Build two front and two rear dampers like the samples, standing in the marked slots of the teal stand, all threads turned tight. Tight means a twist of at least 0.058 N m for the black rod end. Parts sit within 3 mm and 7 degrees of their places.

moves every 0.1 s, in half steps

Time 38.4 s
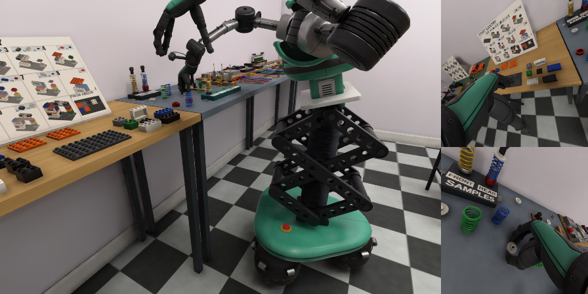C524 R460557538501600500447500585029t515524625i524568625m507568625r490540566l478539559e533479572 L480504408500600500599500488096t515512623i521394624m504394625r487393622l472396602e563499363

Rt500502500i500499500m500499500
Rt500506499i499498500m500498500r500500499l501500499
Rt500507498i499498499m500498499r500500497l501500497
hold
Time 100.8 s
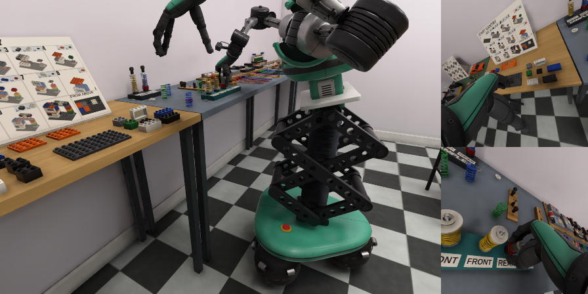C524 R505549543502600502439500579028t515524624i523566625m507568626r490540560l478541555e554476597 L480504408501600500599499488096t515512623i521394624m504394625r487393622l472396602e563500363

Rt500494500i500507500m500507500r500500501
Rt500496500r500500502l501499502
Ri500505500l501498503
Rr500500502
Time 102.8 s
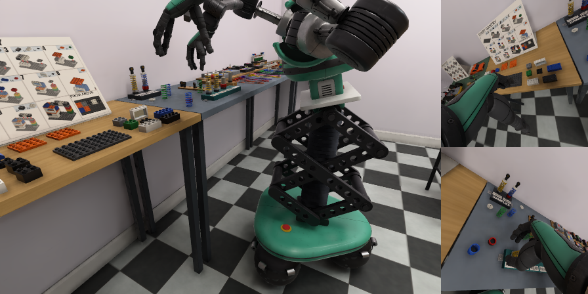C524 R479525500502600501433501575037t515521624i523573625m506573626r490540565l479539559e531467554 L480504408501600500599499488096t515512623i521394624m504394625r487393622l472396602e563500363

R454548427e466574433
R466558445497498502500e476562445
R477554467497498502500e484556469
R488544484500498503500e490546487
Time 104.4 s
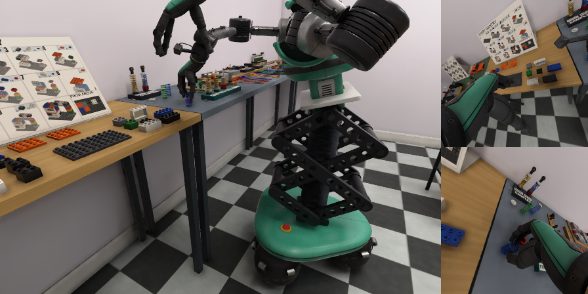C524 R470548484501600501432500573026t515527624i523567625m506567625r490540566l479539559e524491542 L480504408501600500599499488096t515512623i521394624m504394625r487393622l472396602e563499363

R500500500t500504500i500496500m500495500
hold
Rt501504499i500498499m500499499
Rt501507498i500497499m500498498r500500497l500501498
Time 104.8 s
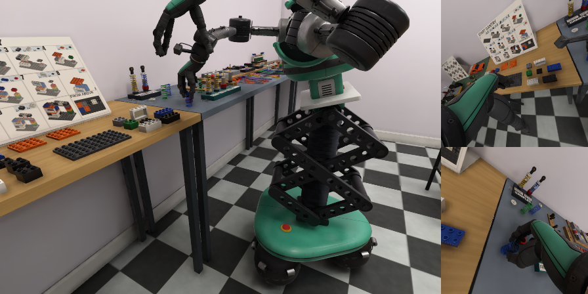C524 R470548484501600501432500573022t515528625i524565625m506565625r490540565l479539559e524491542 L480504408501600500599499488096t515512623i521394624m504394625r487393622l472396602e563499363

Rl501500497
Rt500507498i499495499m500496499l501501497
Rr500500497l501501498
Rl500500498
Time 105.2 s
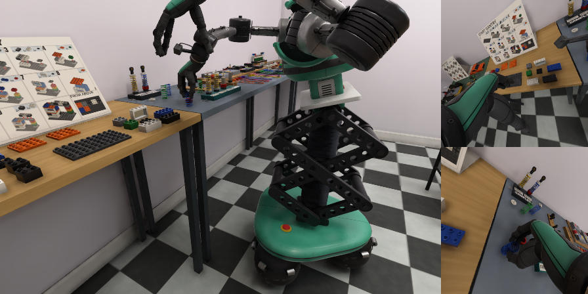C524 R470548484501600501432500573020t515529624i524564625m506564625r491540561l479540556e524491542 L480504408501600500599499488096t515512623i521394624m504394625r487393622l472396602e563499363

Rr500500497l500500498
R500496500
R500484500r499501498l500501498
R501466502
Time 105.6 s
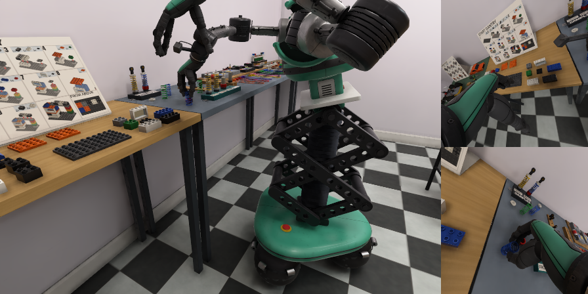C524 R470546484501600500432500573020t515529624i524564625m506564625r490541559l479540553e524491542 L480504408501600500599499488096t515512623i521394624m504394625r487393622l472396602e563499363

R502442503500502500500
R506424511r500501499
R515414526500502500500e509454531
R527414545500504500500e515436546
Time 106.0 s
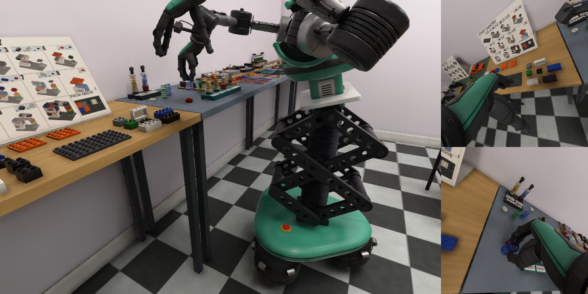C524 R472531488500600500433500574020t515529624i524564625m506564625r490542558l479541553e525484545 L480504408501600500599499488096t515512623i521394624m504394625r487393622l472396602e563499363

R538422564e524426565
R545434576500504500500e536416573 Le496504501
R548450584e549416578
R551454587499504498500e558424579
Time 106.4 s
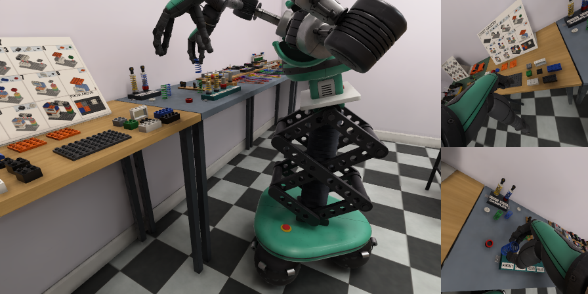C524 R481518503500600500434500575020t515529624i524564625m506564625r490542558l479541553e532467560 L480504408500600500599500488096t515512623i521394624m504394625r487393622l472396602e562500363

R555466589500504497500e562442581
R554472592502504499500e565454579
R554480595502504499500e566470580
R555486596500504497500e576472578
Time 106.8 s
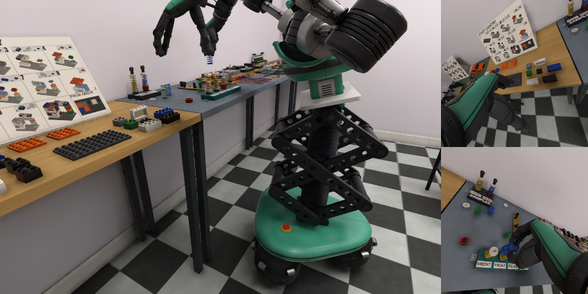C524 R491513520500600500436500577020t515529624i524564625m506564625r490542558l479541553e546457576 L480504408501600500599499488096t515512623i521394624m504394625r487393622l472396602e562500363

R555494596500504497500e578484576
R554504592e574504574
R545514576502504499500
R535522559
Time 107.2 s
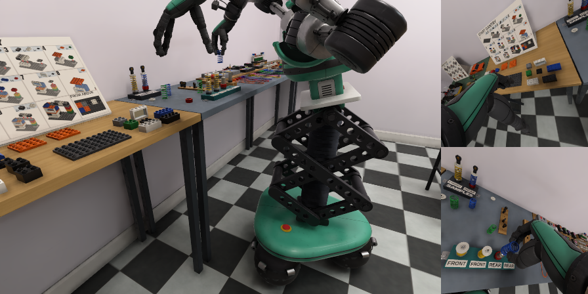C524 R502513538500600500438500579020t515529624i524564625m506564625r490542558l479541553e561457592 L480504408501600500599499488096t515512623i521394624m504394625r487393622l472396602e562500363

R521522534
R510522517
R504514505
hold
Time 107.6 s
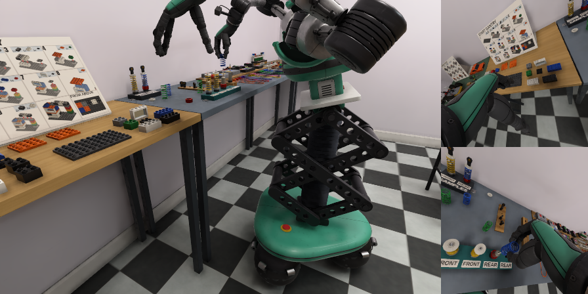C524 R505518543501600500439500579020t515529624i524564625m506564625r490542558l479541553e564460596 L480504408501600500599499488096t515512623i521394624m504394625r487393622l472396602e562500363

hold
hold
R501502502500500503500
R501506502501500504500
R503520500
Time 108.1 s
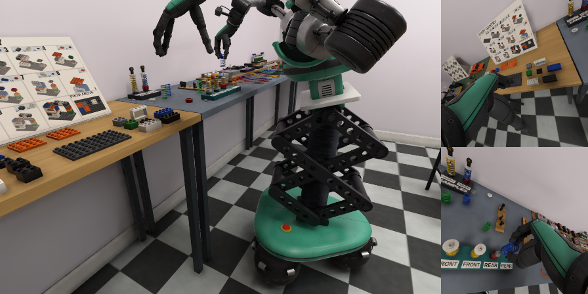C524 R505518543499600501439499579020t515529624i524564625m506564625r490542558l479541553e565460596 L480504408501600500599499488096t515512623i521394624m504394625r487393622l472396602e562500363

R503534500
R500544500
R500548500e487512500
R500542500e489508498
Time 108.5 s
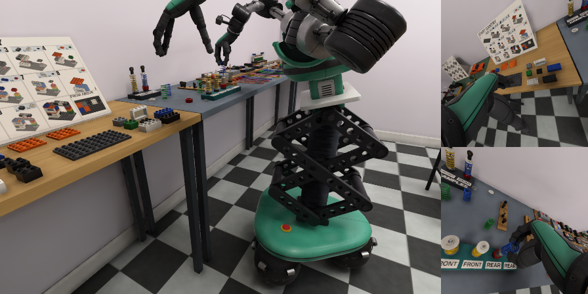C524 R505525543499600501439499579020t515529624i524564625m506564625r490542558l479541553e562463596 L480504408501600500599499488096t515512623i521394624m504394625r487393622l472396602e562500363

R500534500e492506499
R502532499
R502536499
R501530502
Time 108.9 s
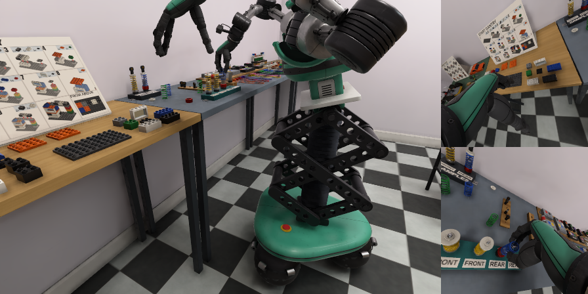C524 R506534543499600501439499579020t515529624i524564625m506564625r490542558l479541553e560465596 L480504408501600500599499488096t515512623i521394624m504394625r487393622l472396602e562500363

R501518502t500505499i500497499m500498499
R500508500t500502500i500499500m500499500
Rt500499500i500501500m500501500
Rt500499500i500502500
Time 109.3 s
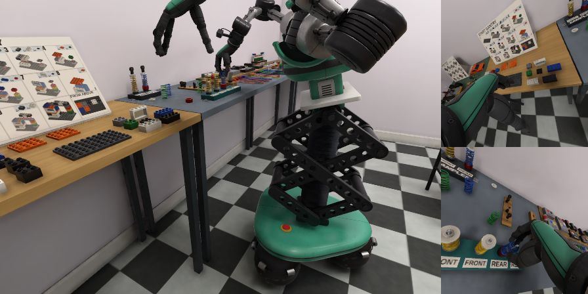C524 R506537543499600501439499579022t515528624i524565625m506564625r490542558l479541553e559466596 L480504408501600500599499488096t515512623i521394624m504394625r487393622l472396602e562500363

R500500500t500498500i500502500m500502500
Rt500498500i500503500m500503500
Rt500495500i500506500m500507500r500500501l500500501
Rt500495500i500506500m500507500r500499504l500499504
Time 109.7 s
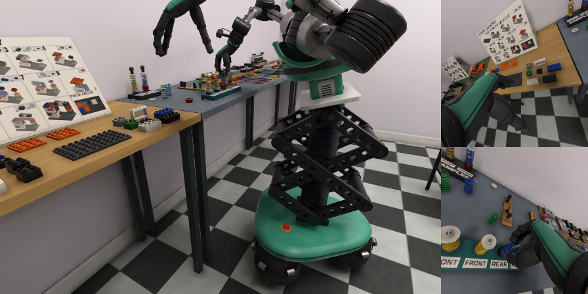C524 R505537543499600501439499579026t515526624i524567625m506567625r490542558l479541553e559466596 L480504408501600500599499488096t515512623i521394624m504394625r487393622l472396602e562500363

Rr500499504
Rt501500500i499500500m501500500r500500504l500500503
R500488500t500498500i500502500m500502500r500501503l500500502
R498472501500498500500t500498500r500500502
